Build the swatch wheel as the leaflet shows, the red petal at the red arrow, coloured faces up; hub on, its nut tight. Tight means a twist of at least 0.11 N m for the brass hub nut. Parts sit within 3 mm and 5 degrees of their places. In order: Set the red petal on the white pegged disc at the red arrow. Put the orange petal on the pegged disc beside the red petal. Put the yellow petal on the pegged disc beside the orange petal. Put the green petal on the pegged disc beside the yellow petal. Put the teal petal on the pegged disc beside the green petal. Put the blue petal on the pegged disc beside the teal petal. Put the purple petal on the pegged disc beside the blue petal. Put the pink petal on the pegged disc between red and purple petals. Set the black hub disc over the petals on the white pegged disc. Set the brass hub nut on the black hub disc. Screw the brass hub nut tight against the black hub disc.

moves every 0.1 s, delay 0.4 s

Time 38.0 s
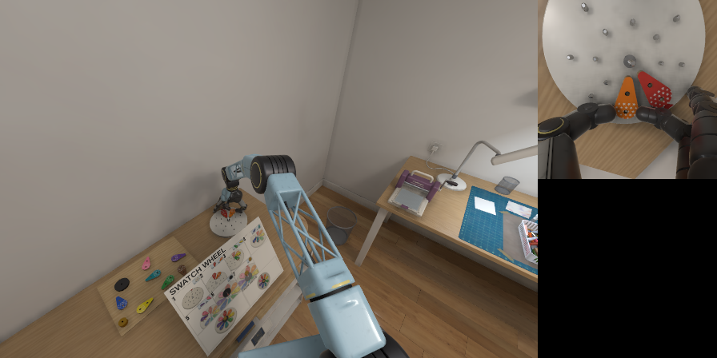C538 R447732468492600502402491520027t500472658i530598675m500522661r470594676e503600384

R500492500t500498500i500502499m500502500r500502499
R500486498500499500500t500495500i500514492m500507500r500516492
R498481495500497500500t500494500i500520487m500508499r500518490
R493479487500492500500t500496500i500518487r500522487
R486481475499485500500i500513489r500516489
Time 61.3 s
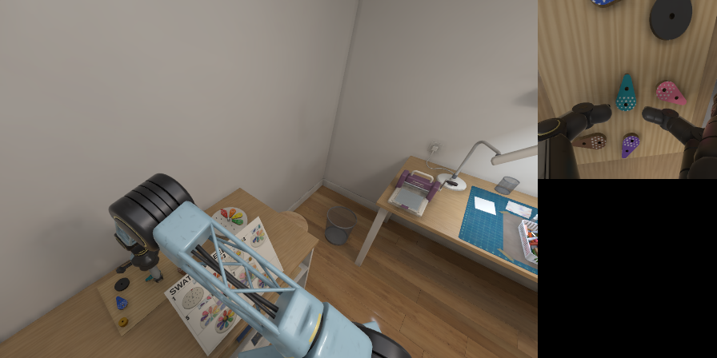C538 R374729375494600506431492572042t500466658i530625657m500531661r470625657e445577324

hold
hold
R500499500
hold
hold
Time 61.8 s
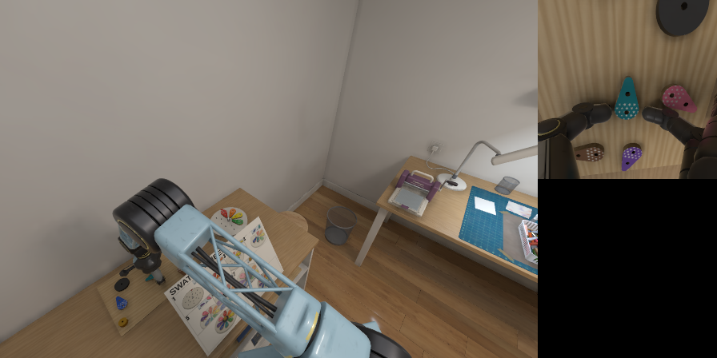C538 R374735375494600506431492572042t500466658i530625657m500531661r470625657e444582325

Rt500505500m500496499
Rt500508500m500492499
Rt500511500m500494500
Rt500504500m500495500
Rt500502500m500499500
Rt500497499i500499501m500497498
Rt500499498i500494505m500494497r500497503
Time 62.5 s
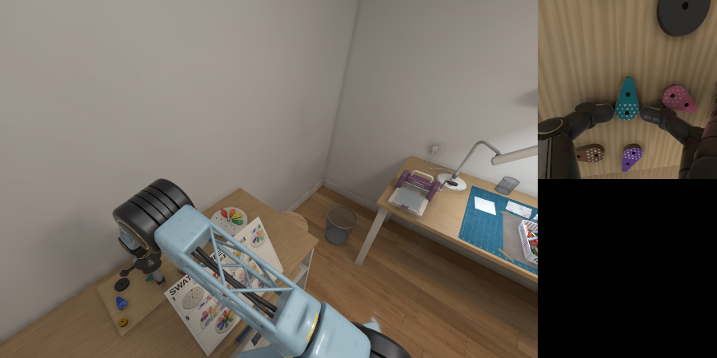C538 R374735375494600506431492572030t500472658i530625657m500526660r470625657e444582325

Ri500493506m500495498r500494505
R500498500t500502499i500493506m500495499r500493506
R500495500t500504499i500492506m500495499r500493506
R501489500i500492506m500494498r500492506
R503482501500501500500t500505499i500492506m500493498r500492506
R508476506500505500500t500505499i500492505m500492497
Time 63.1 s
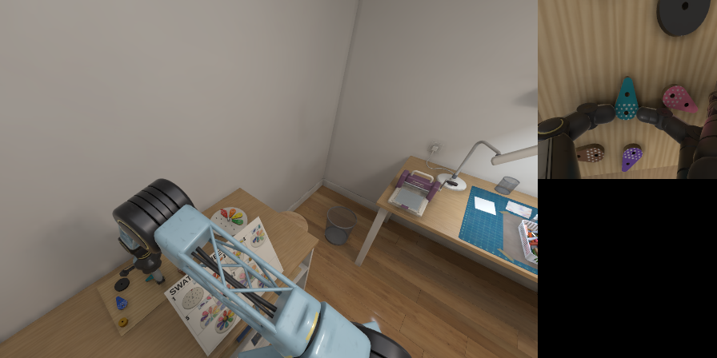C538 R374735375494600506431492572028t500471657i530619661m500523659r470621660e444582325

R517474513500511500500i500492505r500493505
R529478522500518500500t500506498i500494504
R540484531500525500500i500493504
R548491537500530499500r500499500
R551495539500532499500i500498501m500491496r500501499
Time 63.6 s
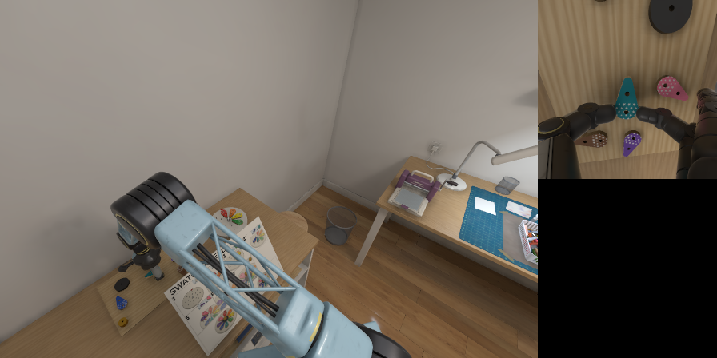C538 R376727376494600506434491575027t500472658i530608670m500523660r470611668e446577325

R552499539499533499500i500498501r500501499
R552500540500533500500i500498501r500496502
R552500541500533500500
R552500540500533500500
R552500540500533499500i500498501r500496502
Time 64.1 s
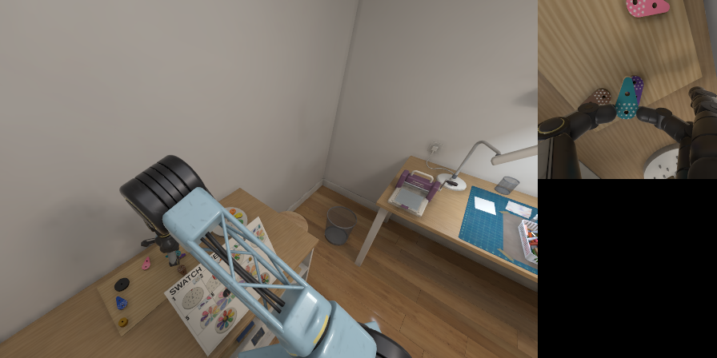C538 R397721393498600508476491597027t500472658i530601674m500523660r470607671e452569327

R552500540500533499500e505508513
R552500540500533499500r500496502
R553501540500533499500
R550502538500531499500r500497501
R545503535501528500500
